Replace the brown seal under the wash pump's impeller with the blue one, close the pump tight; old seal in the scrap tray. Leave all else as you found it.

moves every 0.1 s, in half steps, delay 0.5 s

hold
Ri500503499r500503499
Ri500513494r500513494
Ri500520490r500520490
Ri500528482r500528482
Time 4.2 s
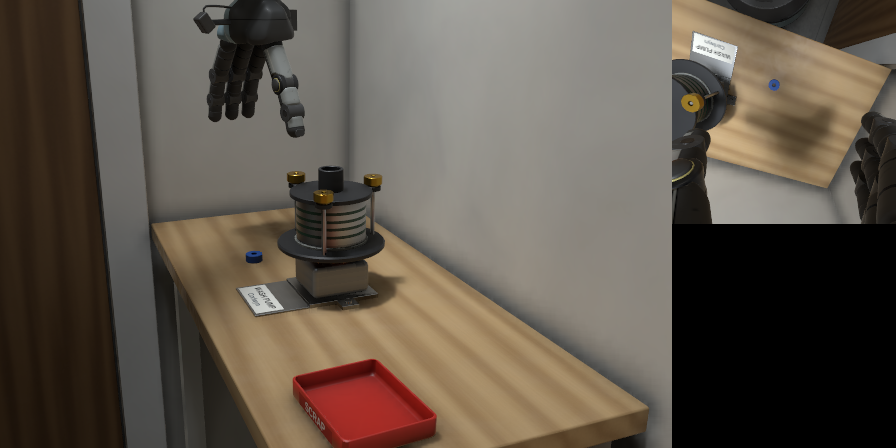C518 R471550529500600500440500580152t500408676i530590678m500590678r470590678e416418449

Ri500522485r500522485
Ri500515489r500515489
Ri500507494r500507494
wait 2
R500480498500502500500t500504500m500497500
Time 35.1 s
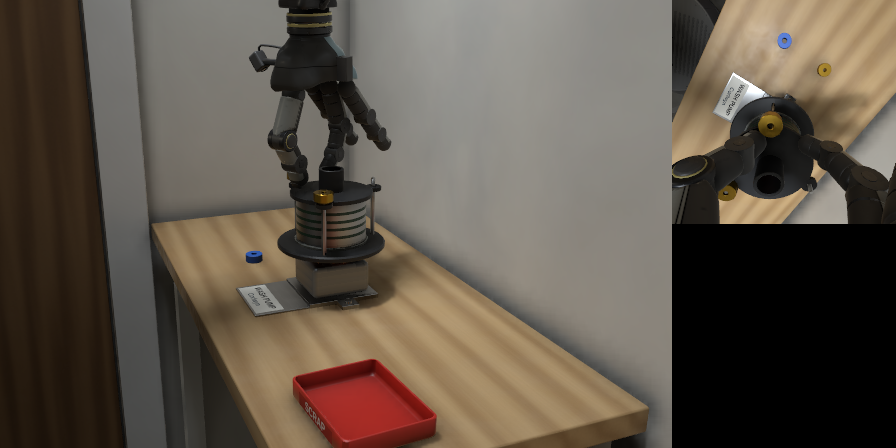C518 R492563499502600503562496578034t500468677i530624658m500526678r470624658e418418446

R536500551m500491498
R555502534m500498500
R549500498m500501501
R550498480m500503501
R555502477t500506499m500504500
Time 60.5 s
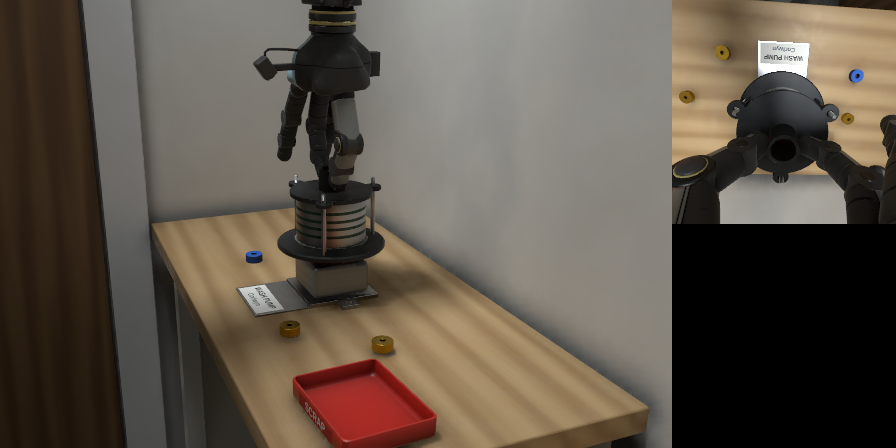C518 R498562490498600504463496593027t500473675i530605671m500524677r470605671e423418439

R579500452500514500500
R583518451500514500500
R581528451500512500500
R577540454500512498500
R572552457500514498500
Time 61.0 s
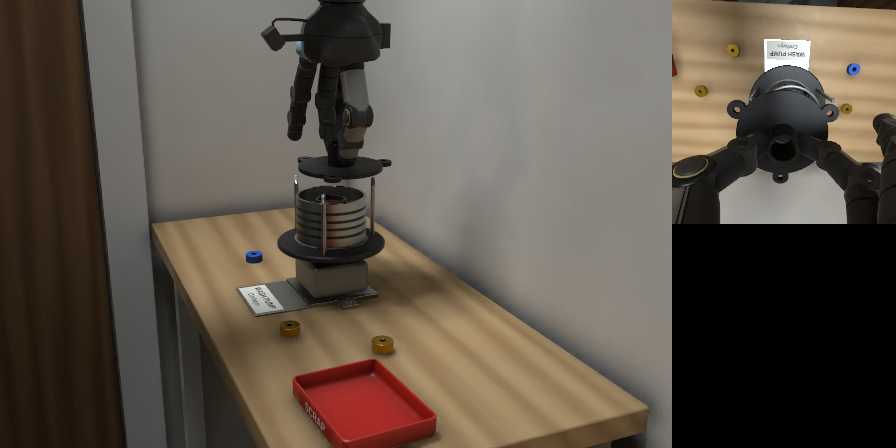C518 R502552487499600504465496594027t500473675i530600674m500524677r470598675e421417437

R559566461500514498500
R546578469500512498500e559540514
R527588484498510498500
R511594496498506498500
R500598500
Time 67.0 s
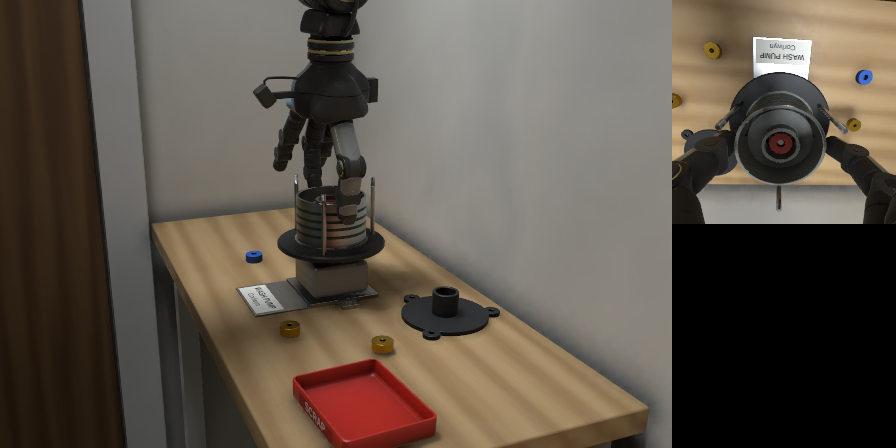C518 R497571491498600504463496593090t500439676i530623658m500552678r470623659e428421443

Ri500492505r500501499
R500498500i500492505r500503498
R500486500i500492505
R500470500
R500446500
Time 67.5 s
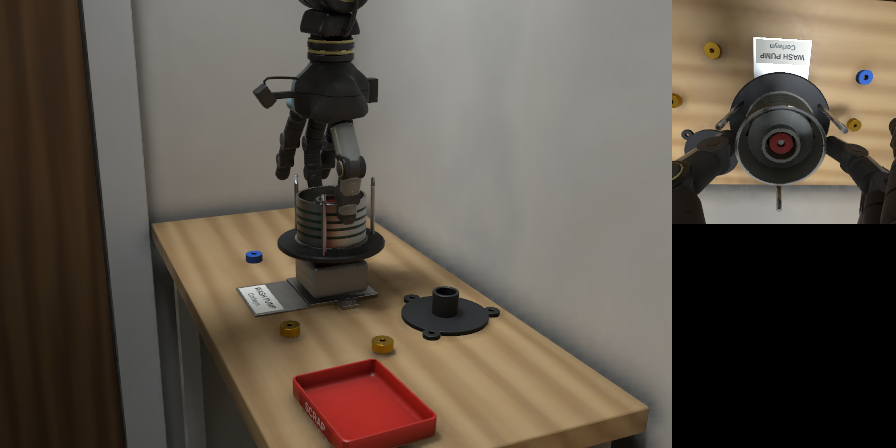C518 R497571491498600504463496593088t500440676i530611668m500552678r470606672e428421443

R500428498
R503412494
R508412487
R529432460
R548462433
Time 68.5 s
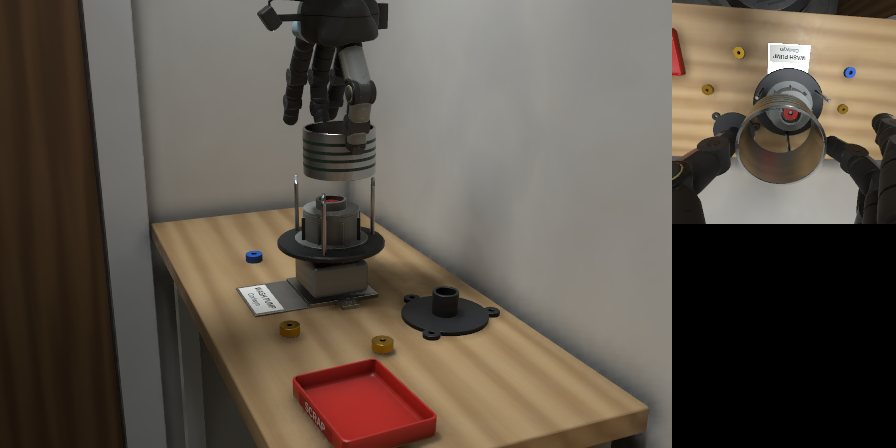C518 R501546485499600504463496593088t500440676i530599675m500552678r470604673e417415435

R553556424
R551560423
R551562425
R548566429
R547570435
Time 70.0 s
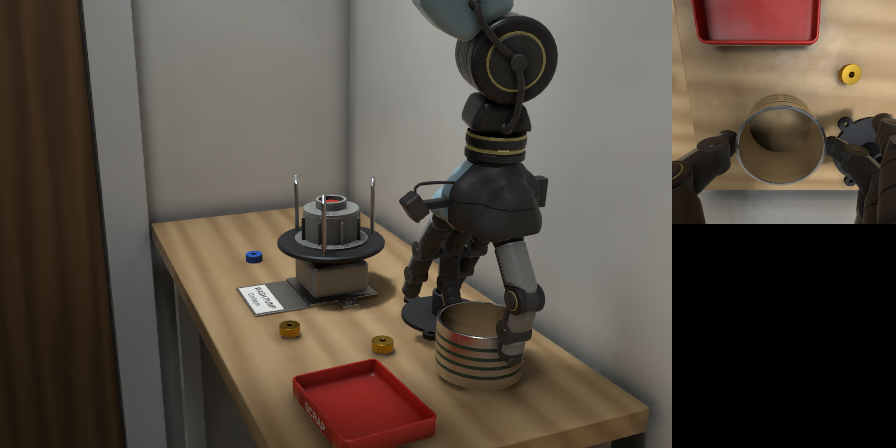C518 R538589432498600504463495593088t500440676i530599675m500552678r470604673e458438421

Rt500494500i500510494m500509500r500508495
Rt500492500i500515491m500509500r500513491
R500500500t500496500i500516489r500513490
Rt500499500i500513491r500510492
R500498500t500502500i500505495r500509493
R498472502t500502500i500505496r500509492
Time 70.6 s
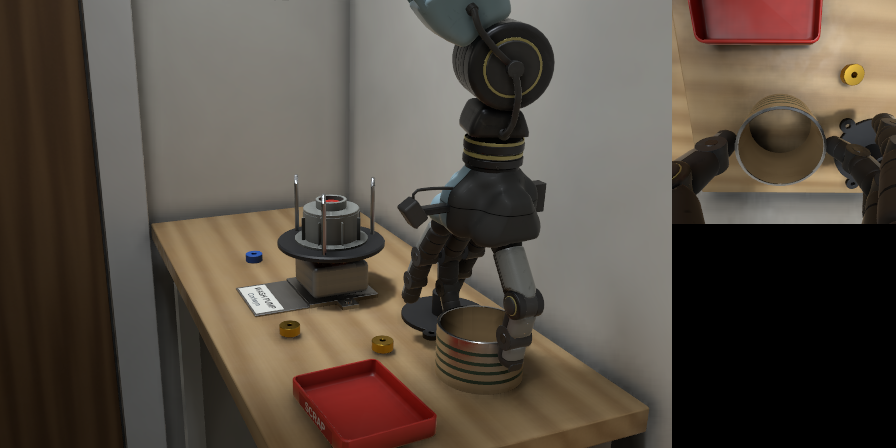C518 R538591432499600504463496593093t500438676i530599675m500555678r470604672e459438421

R495440505i500505496r500505496e464470508
R482420523r500503497
R468416547t500501500i500507493m500499500
R457426564t500504500m500495500
R449436575t500505500
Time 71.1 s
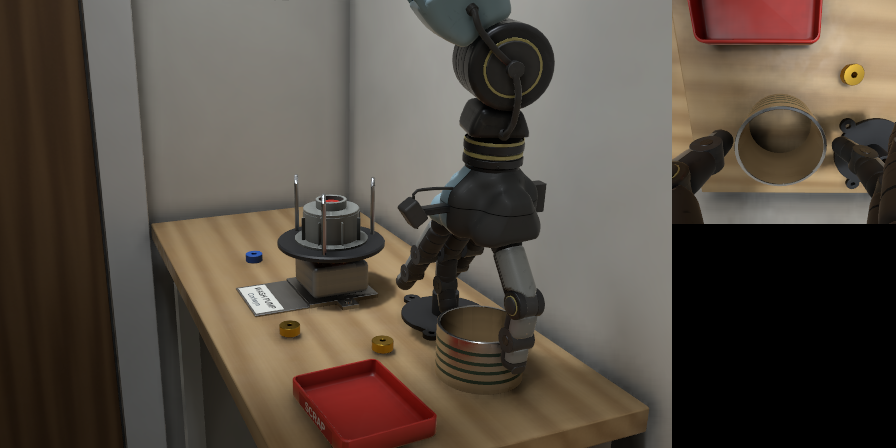C518 R538590432498600504463496593107t500433676i530616664m500563678r470618663e459438421

R442448580m500495500
R442456584t500503500m500495500
R439464585t500502500
R439468587t500503500m500497500
R439474589t500503500
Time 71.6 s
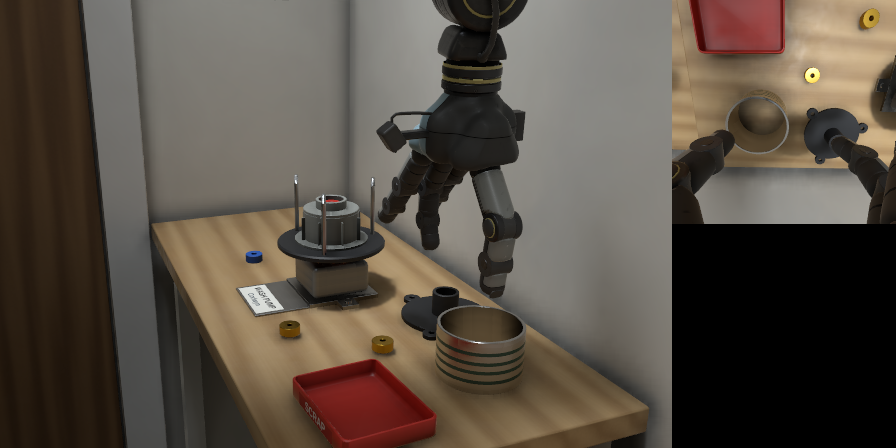C518 R532571441499600504463496593104t500435676i530620661m500562678r470624657e445428425

R439480589t500504500
R437490589t500501500m500495500
R439500589t500499500m500499500
R449522573t500502500
R465544549i500505496
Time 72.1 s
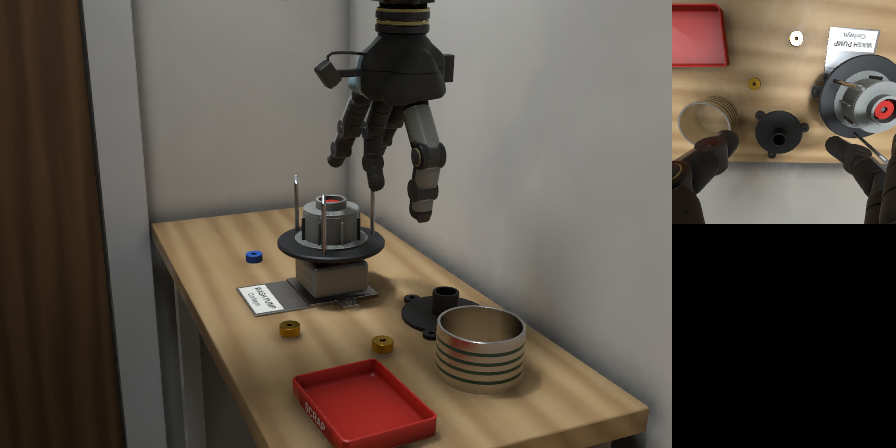C518 R516560464499600504463496593093t500439676i530619662m500556678r470624657e429420431

R484536526
R492514509
Ri500504496
hold
R502502500
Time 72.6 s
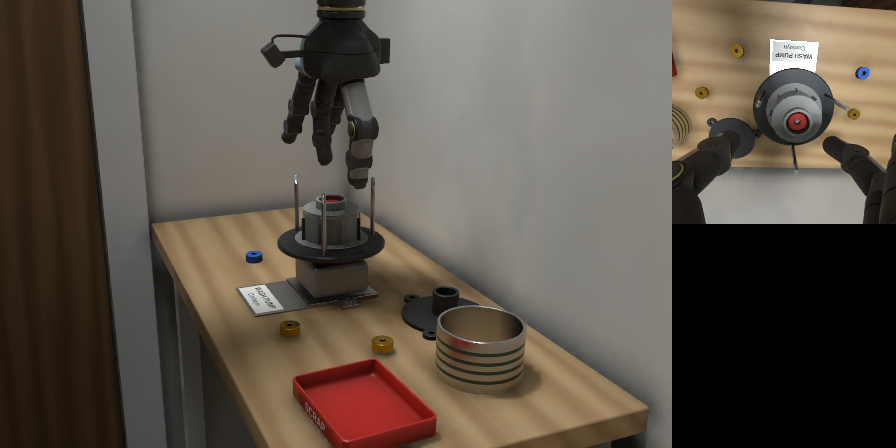C518 R499559487499600503463496593089t500441676i530619662m500553678r470624657e422418438

R502518500i500504496
R502538500i500503497
R502546500
R502540500
R500526500
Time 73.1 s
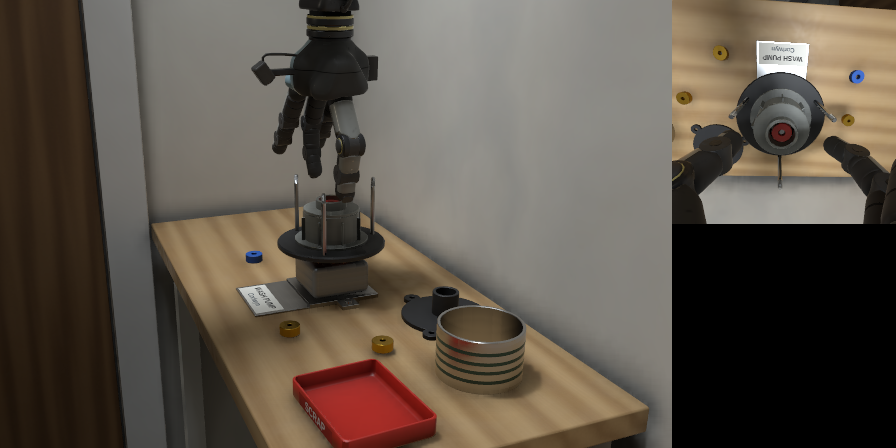C518 R497564490499600504463496593087t500443676i530622659m500554678r470624657e424419440

Ri500503497
hold
Rt500501500i500504496m500499500
Rt500505500m500495500
hold
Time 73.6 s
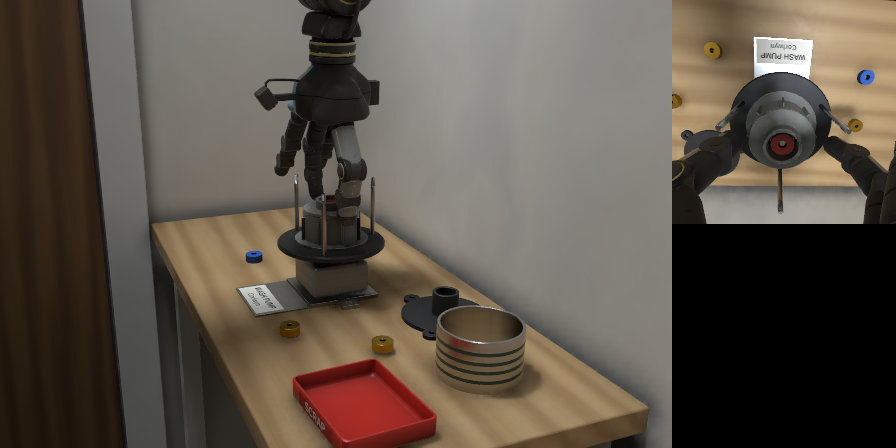C518 R498571490498600504463496593087t500443676i530621661m500554678r470624657e429422443

Rt500505500m500495500
Rt500505500m500495500
Rt500505500m500495500
Rt500499500m500495500
Rt500503500r500499501
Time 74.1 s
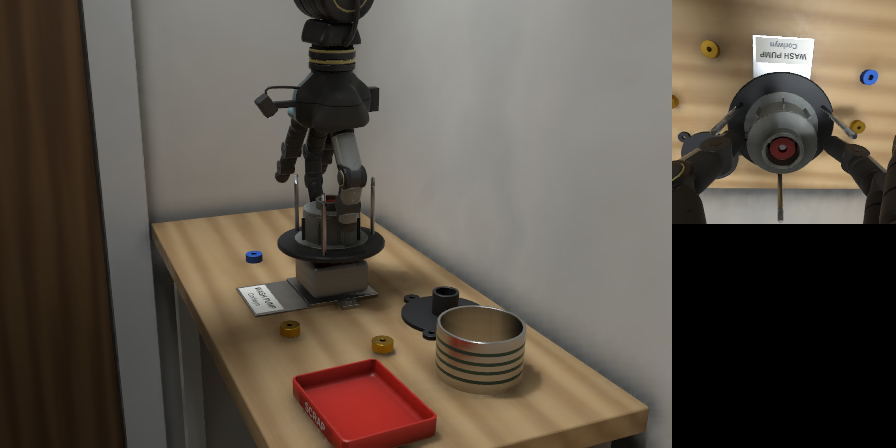C518 R498574490498600504463496593087t500443676i530620662m500554678r470624657e430422443

Rt500505500i500502498m500492499r500495504
Rt500507500i500501499r500494505
Ri500499500r500493506
Rm500493499r500494505
Ri500501499r500494505
R500500500
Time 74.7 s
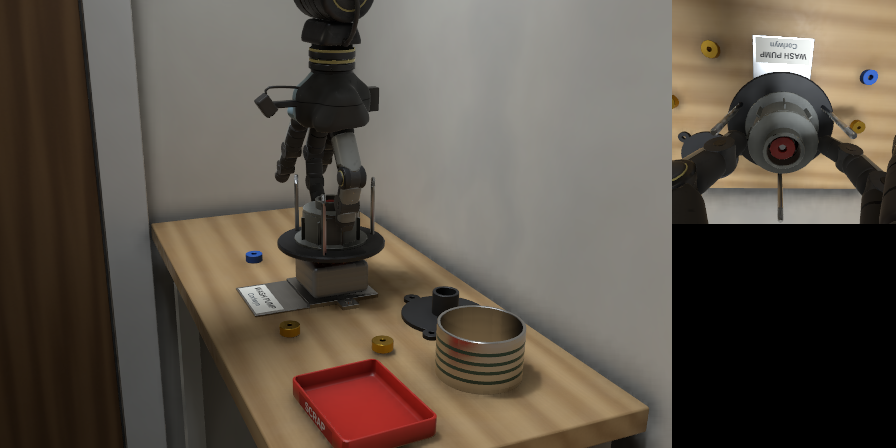C518 R498574490498600504463496593075t500448676i530619662m500547678r470624657e430422443

R500488500
R500470500
R500442500t500506499i500504497m500492499
R500416500t500507499i500503498m500490499r500499501
R501404504t500508499i500502499m500489499r500498501
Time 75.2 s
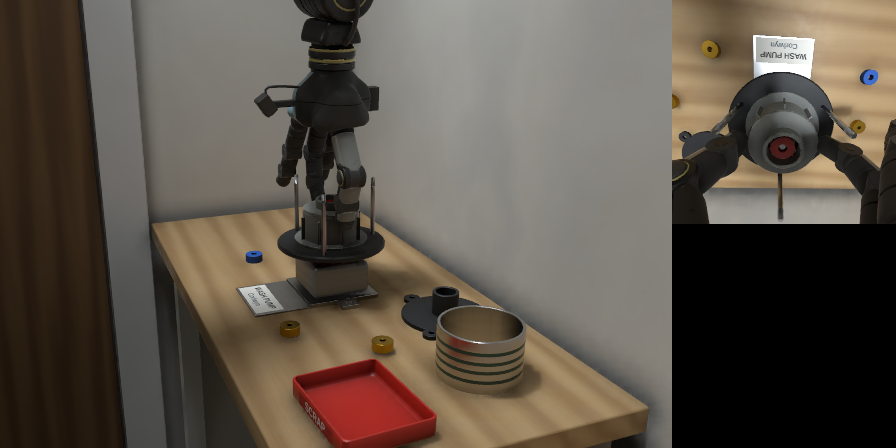C518 R498573490499600504463496593073t500449676i530613666m500546678r470615665e430422443

R506404515t500509499i500499500m500487498
R519428544t500510499i500498502m500485498r500498501
R530460574i500498501m500484498r500495503
R536508589t500511499m500483498r500493504
R534546589t500512498i500498501m500482497r500492505e557540562
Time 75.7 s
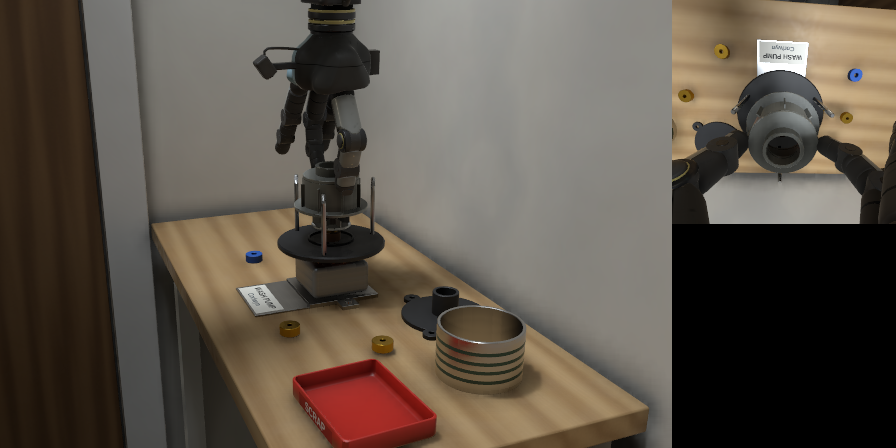C518 R498559491499600504463496593071t500450676i530616665m500545678r470613667e423418440

R530572576t500513498i500493504m500481497r500493504
R525586567i500492505r500493504
R521596554i500492505
R517604543i500492504r500496502
R513608533502498498500
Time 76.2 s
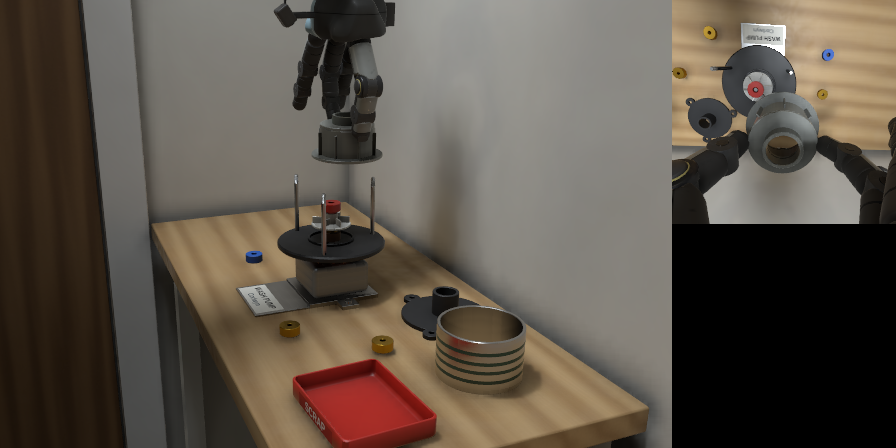C518 R504549507498600504463496593070t500451676i530612667m500545678r470606671e423419443

R509608522
R504592511i500495502r500497501
R501570504t500511499i500497501m500483498r500498501
R498542500t500505500i500499500m500493500r500499500
R498518500t500499500i500503499m500499500r500502499
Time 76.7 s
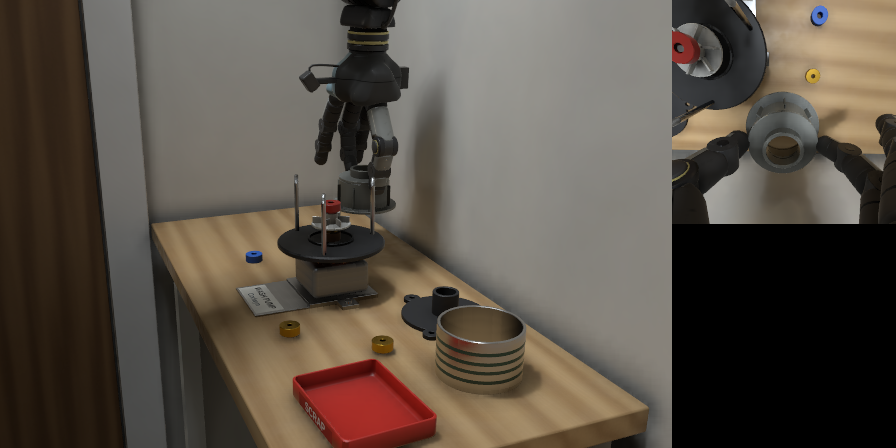C518 R510573522498600503463496593070t500451676i530601674m500545678r470598675e439433459

Ri500503499m500500499
R500502500t500499500m500500499
Rt500499500m500501500
Rt500498500m500502500
Rt500493500i500506497m500506500r500507497
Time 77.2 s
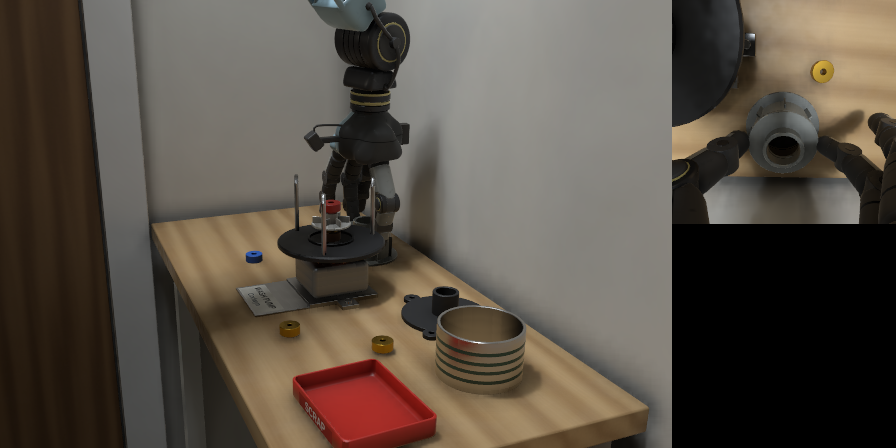C518 R511592525498600504462496592071t500451676i530596675m500546678r470596676e449443466

Rt500491500i500515491m500509500r500515491
Rt500493500i500518489m500506500r500516490
R500498500t500498500i500516489r500516489
R500478500i500512491r500513490
R500448498i500508493r500510492
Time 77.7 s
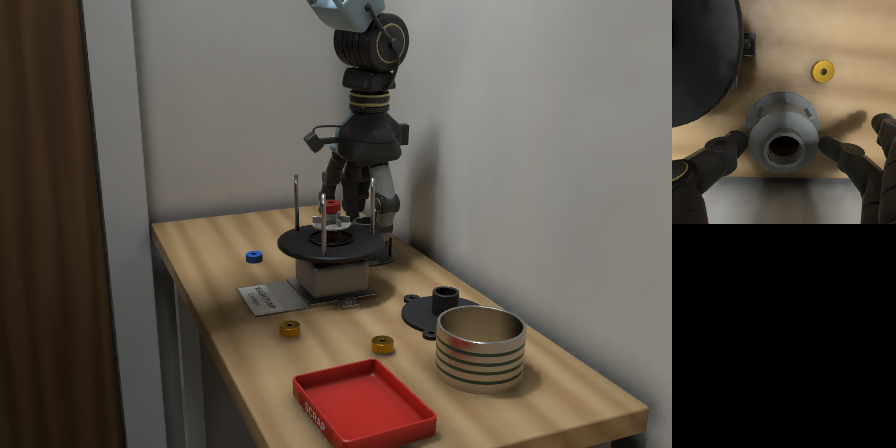C518 R511592525499600504462496592076t500449676i530599674m500548678r470598675e449443466

R497422495t500501500
R495410491t500501500i500502498m500499500r500504497
R493408481t500505500m500495500
R489410468t500508500m500492500
R482420452t500511500m500489500
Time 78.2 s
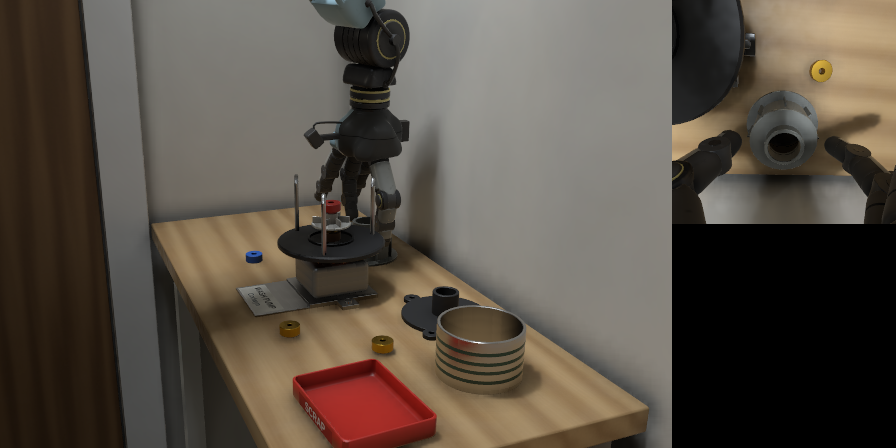C518 R511591525498600504462496592089t500442676i530619662m500555678r470618662e448442465

R477430441t500512500m500489500
R471446428t500512500m500488500e446458457
R469460420t500512500m500488500
R465482415t500512500m500488500
R467504416t500508500m500499500
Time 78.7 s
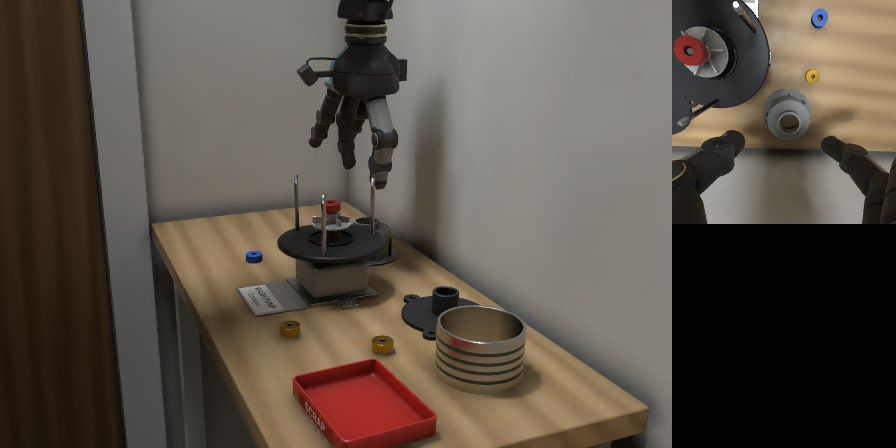C518 R509565519499600505462495592079t500447676i530622660m500550678r470625657e438431456

R473528431t500503499i500502498m500495499r500499501
R483542457t500501500m500499500r500499500
R491534480t500503500i500503497m500495500
Rt500502500i500503497m500498500
Rt500507499i500501499m500491498r500501499
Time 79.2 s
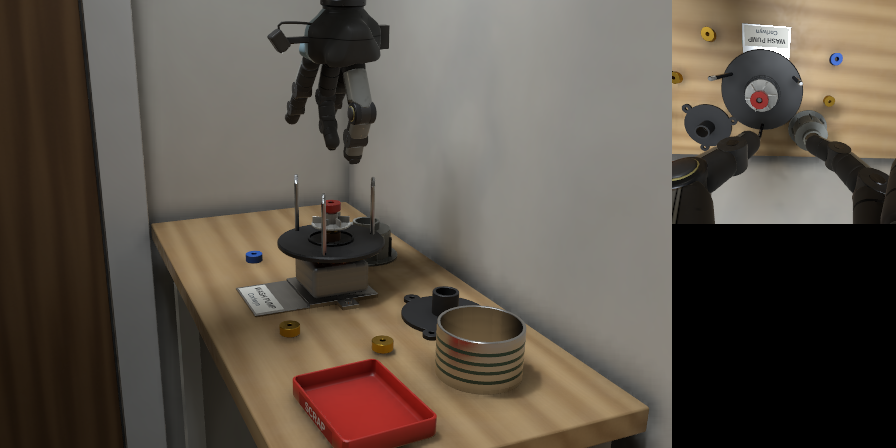C518 R501555498499600505462495592046t500463676i530622659m500533678r470625657e424419443

R500500500t500501500i500503497m500499500r500505496
Rt500501500m500498500
Rt500505499i500502498m500493498r500503498
R496506499t500499500i500504496m500500501r500503497
R490524500t500500501i500503497m500503501
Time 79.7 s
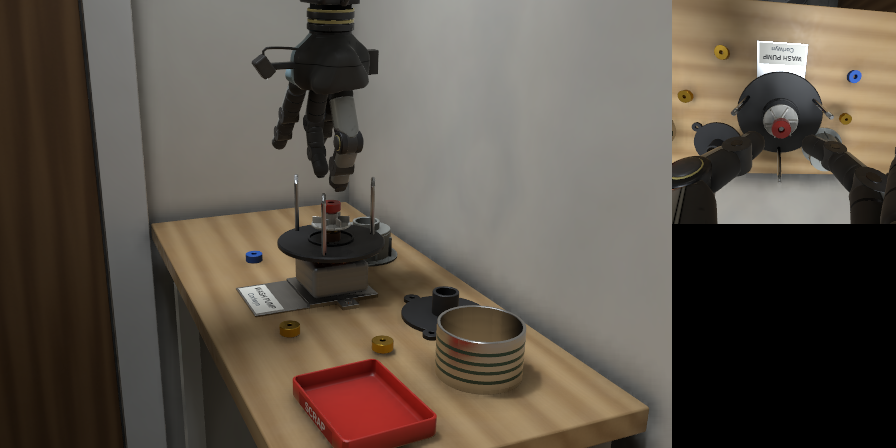C518 R497562490498600504462495592039t500467676i530621660m500530678r470620661e423418440

R484540501i500503497
R485546504
R489538504t500502500i500506494m500499500
R490520509t500503499i500506495m500494499r500499501
R499504516t500508497i500503497m500487496r500494505
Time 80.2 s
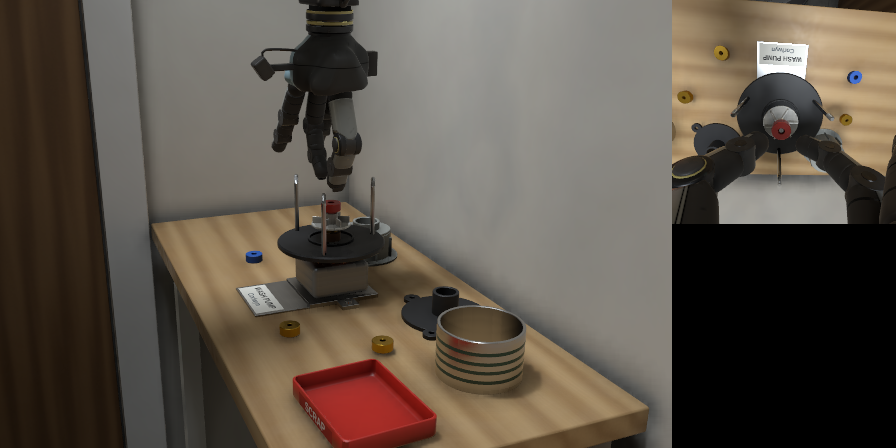C518 R497563490498600504462495592030t500471675i530619662m500524677r470623659e423418440

R514498523t500501500i500505496m500501500r500501500
R529500531500500500500t500503499i500504496m500504501
R536500538t500506499
R535500524t500511498i500502498
R528500476t500514498
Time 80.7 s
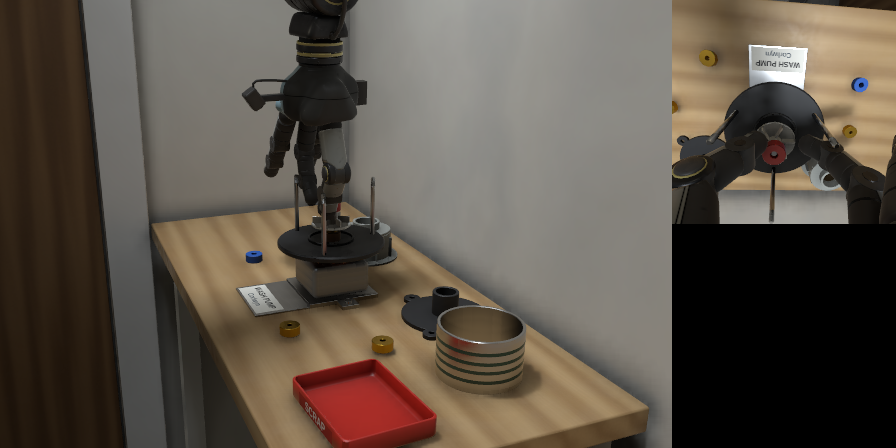C518 R494572491498600504462496592032t500469676i530620661m500525677r470624658e426420443

R520498440t500512498
R499498443t500504499
R475498465t500499500
R463500476t500497501
R462500486t500497501m500491499
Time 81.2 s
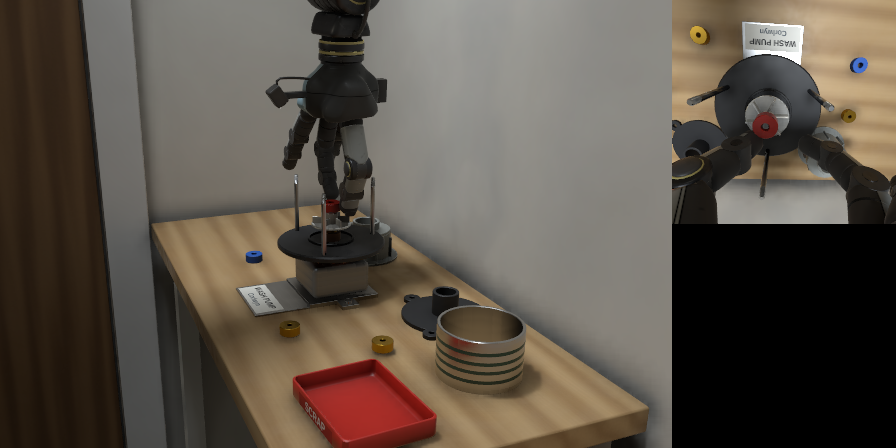C518 R501572496498600503462496592035t500468676i530625657m500526678r470624657e431424446

R467500525m500488498
R479500555m500488497
R503500553m500496499
R527500535m500501500
R537502536t500507498
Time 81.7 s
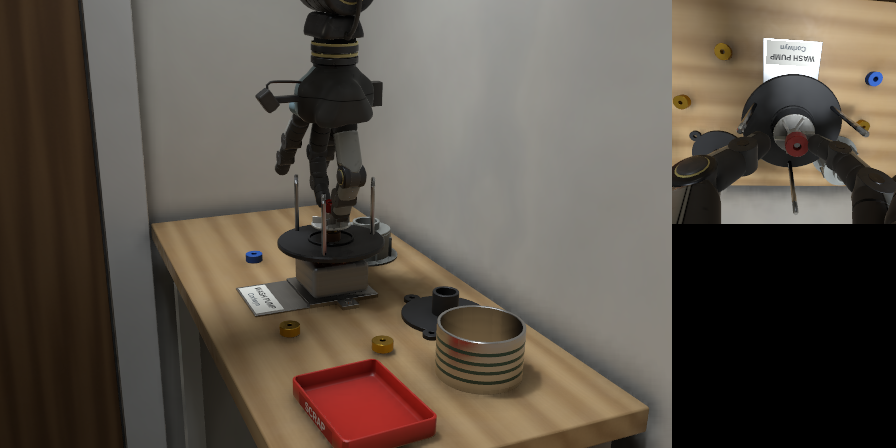C518 R499571486499600504462495593039t500473675i530625657m500536680r470624657e428421440

R533502524t500511498
R526500476t500513497
R518498440t500511497
R499498443t500504499
R477500466t500499500
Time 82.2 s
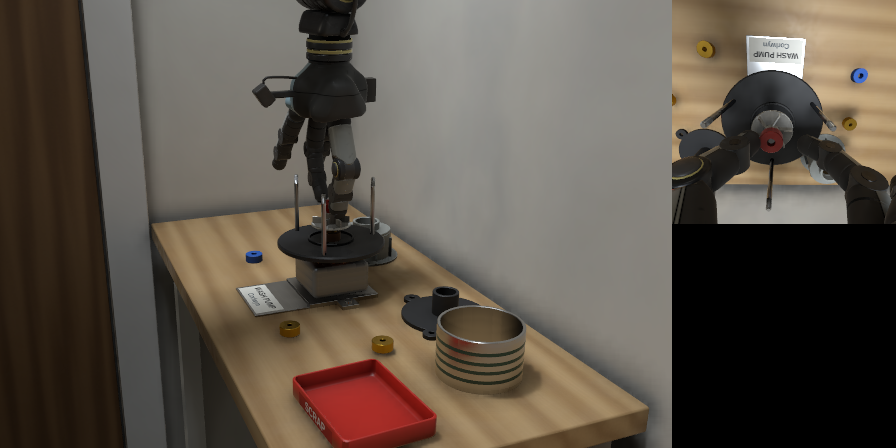C518 R498571494498600503463496593039t500462678i530625657m500525678r470624657e428422444

R464502474t500497501
R462502486m500491499
R467500525m500488498
R481500556m500488498
R504500551m500496499
